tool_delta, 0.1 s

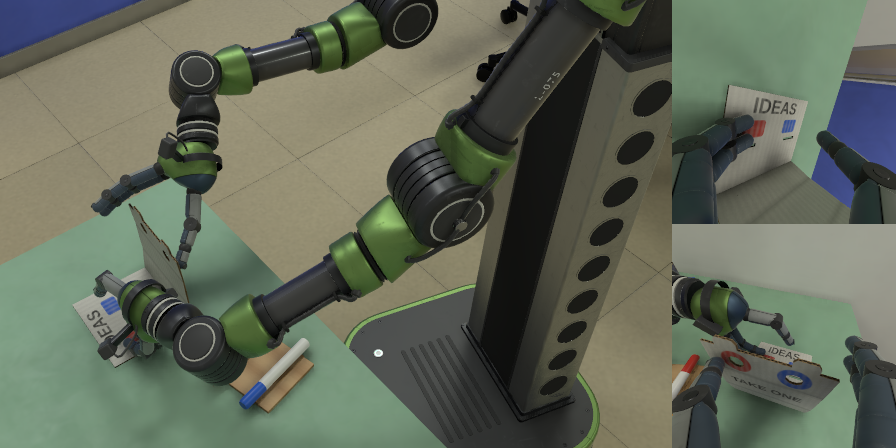R -275 910 829, -56 47 -68, -82 -15 56, 126, tips 0 -75 145, 12 74 147, -12 74 147. L -310 1003 747, -53 71 46, -54 -70 46, 69, tips 0 45 145, 12 -41 147, -12 -41 147. Base. Camera 1047, 0 73 68, 100 0 0

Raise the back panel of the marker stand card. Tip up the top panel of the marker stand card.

R462480456500502500500t500502501 L498495504499500501516t500499501i500484500m500484500 B500500500
